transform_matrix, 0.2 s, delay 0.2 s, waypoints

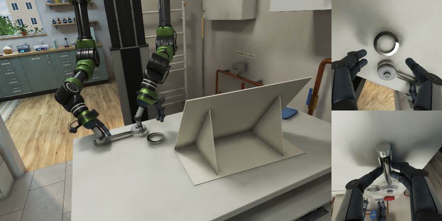R 541 -186 23, -6 47 -88, -99 -14 0, 15, tips 0 -17 145, 12 17 146, -12 14 145. L 585 2 77, -1 0 -100, 53 -85 -1, 86, tips 0 51 145, 12 -52 146, -12 -51 146. Base. Camera 1327 -82 480, -89 18 -43, 23 97 -8
right matrix: 0.129 -0.990 -0.064 0.541 -0.872 -0.144 0.468 -0.186 -0.472 -0.004 -0.882 0.023; gripper: 0.015; thumb: 0.000 -0.017 0.145; index: 0.012 0.017 0.146; middle: -0.012 0.014 0.145
left matrix: 0.850 0.527 -0.006 0.585 0.527 -0.850 0.003 0.002 -0.004 -0.006 -1.000 0.077; gripper: 0.086; thumb: 0.000 0.051 0.145; index: 0.012 -0.052 0.146; middle: -0.012 -0.051 0.146
base: 0.000 0.000 0.000

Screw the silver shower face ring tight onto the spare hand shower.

right matrix: 0.129 -0.990 -0.064 0.541 -0.873 -0.144 0.466 -0.186 -0.471 -0.004 -0.882 0.022; gripper: 0.001; thumb: 0.000 0.001 0.138; index: 0.012 -0.002 0.138; middle: -0.012 0.002 0.141
left matrix: 0.848 0.530 -0.003 0.598 0.530 -0.848 -0.002 0.013 -0.004 0.000 -1.000 0.076; gripper: 0.088; thumb: 0.000 0.053 0.145; middle: -0.012 -0.052 0.146
base: 0.000 0.000 0.001
